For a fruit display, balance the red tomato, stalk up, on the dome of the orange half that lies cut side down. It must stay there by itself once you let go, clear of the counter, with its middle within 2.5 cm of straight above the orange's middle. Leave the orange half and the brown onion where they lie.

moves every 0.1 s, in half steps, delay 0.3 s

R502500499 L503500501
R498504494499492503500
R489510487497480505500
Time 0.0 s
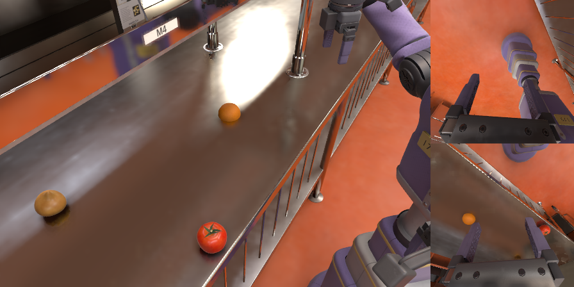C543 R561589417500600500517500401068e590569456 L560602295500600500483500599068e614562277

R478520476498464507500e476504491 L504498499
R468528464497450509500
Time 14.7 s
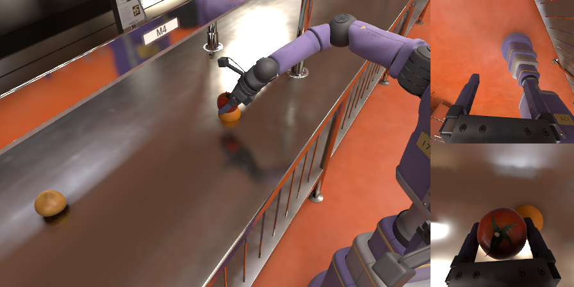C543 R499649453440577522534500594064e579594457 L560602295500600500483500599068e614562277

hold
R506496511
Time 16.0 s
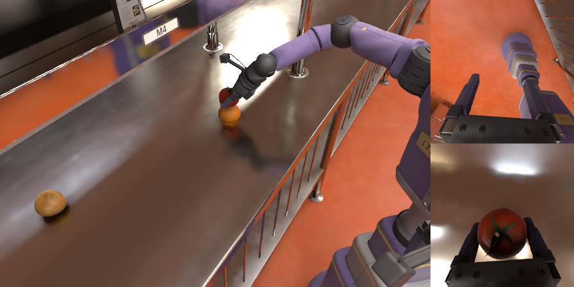C543 R500653466440577522534500594064e582596459 L560602295500600500483500599068e614562277

hold
hold
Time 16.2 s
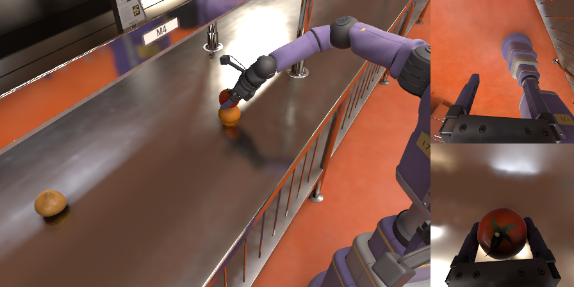C543 R500654466440577522534500594064e581596459 L560602295500600500483500599068e614562277

R503500497500500500504
hold
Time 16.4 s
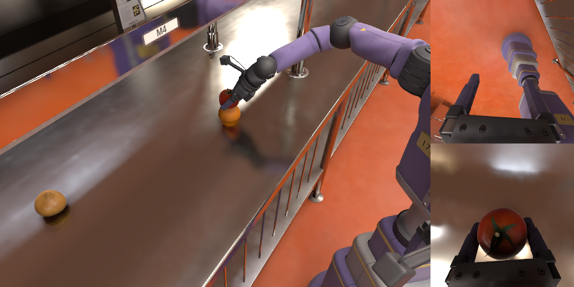C543 R500655466440576522534500594064e581596459 L561602295500600500483500599068e614562277

R504498499
hold
R504494499
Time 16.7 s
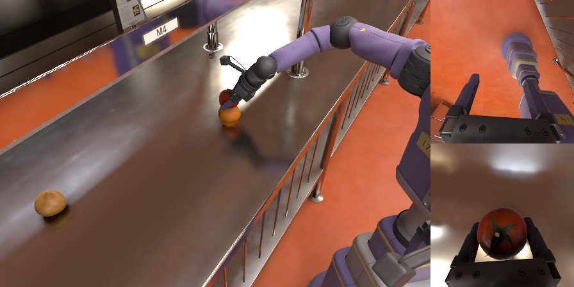C543 R500655466440576522534500594064e581596459 L560602295500600500483500599068e614562277

R507486496
R513472494
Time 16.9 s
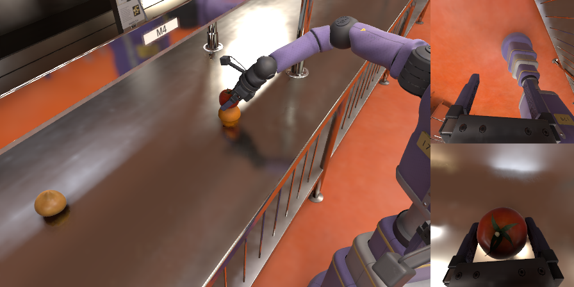C543 R500655466440577522534500594068e581596459 L560602295500600500483500599068e614562277

R517456493
R520444491
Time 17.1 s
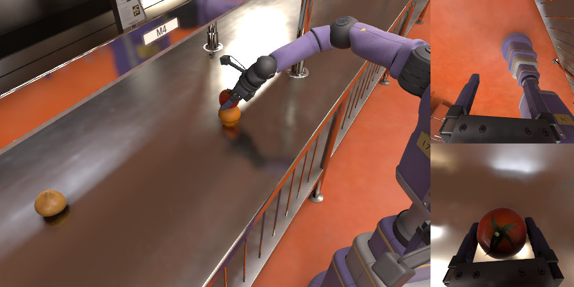C543 R501654466440577522534500594068e581596459 L560602295500600500483500599068e614562277

R524432490
R528426489
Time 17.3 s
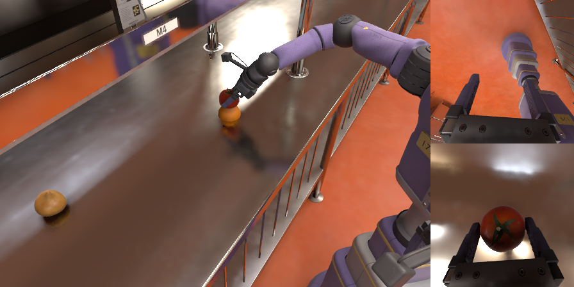C543 R502651465440577522534500594068e583596460 L560602295500600500483500599068e614562277

R528424489
R524434490
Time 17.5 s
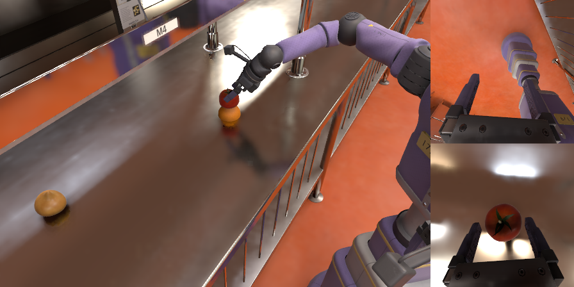C543 R504644464440576522534500594068e587595461 L561602295500600500483500599068e614562277

R518450492
R511470494
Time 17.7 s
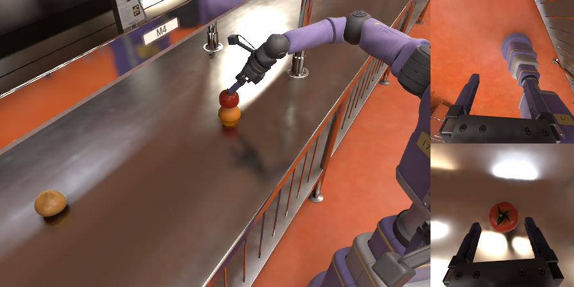C543 R507636463439576522534500594068e591595463 L561602295500600500483500599068e614562277

hold
R504496499
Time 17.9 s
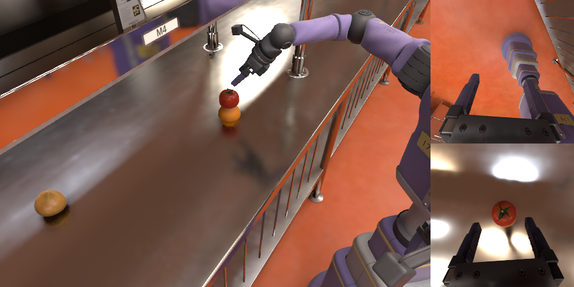C543 R509629462439576522534500594068e593595464 L561602295500600500483500599068e614562277

hold
hold
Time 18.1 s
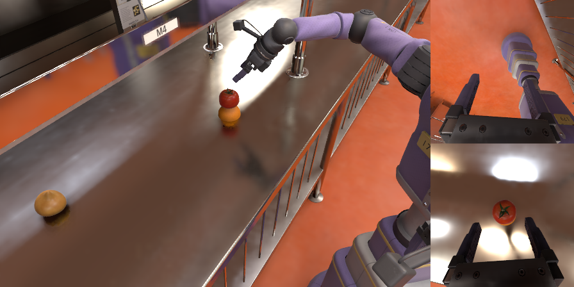C543 R510627462440577522534500594068e594595464 L560602295500600500483500599068e614562277

hold
hold
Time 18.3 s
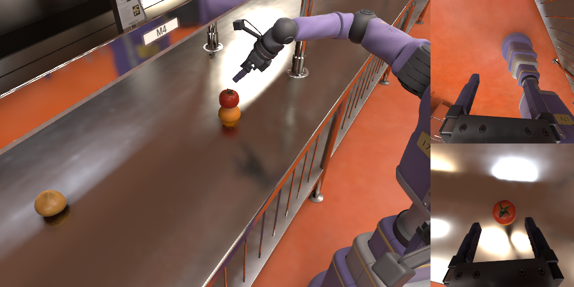C543 R510627462440577522534500594068e594595464 L560602295500600500483500599068e614562277

hold
hold
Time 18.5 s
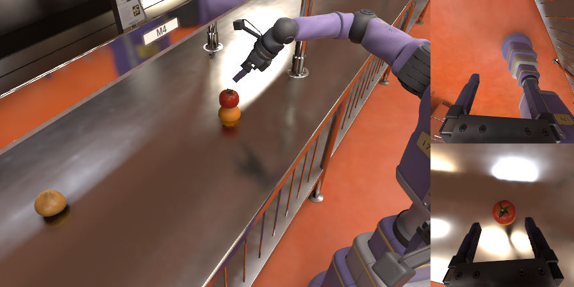C543 R510627462440577522534500594068e594595464 L560602295500600500483500599068e614562277

hold
hold
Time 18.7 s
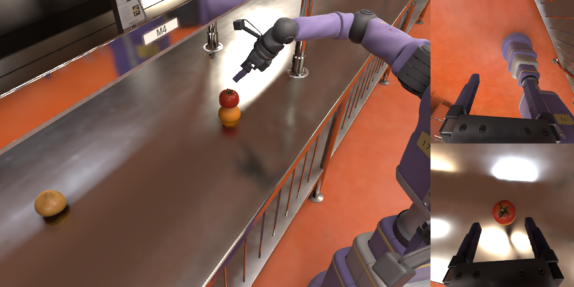C543 R510627462440577522534500594068e594595464 L560602295500600500483500599068e614562277

hold
hold
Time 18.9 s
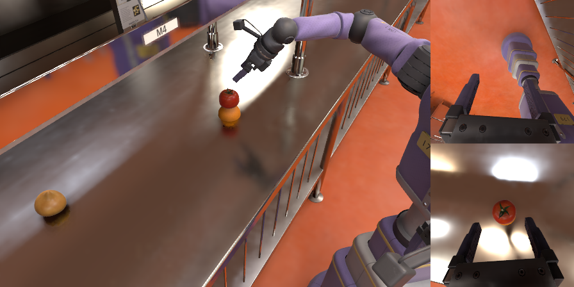C543 R510627462440577522534500594068e594595464 L560602295500600500483500599068e614562277

done
